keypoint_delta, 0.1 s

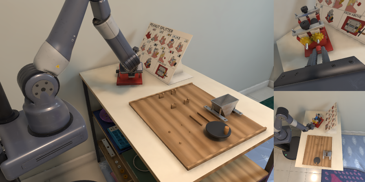R -43 478 1011, -1 61 79, 100 0 1, 17. Base. Camera 1423, -2 51 86, 100 3 0

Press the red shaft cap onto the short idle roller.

R501500500517499500484499499 B500500500
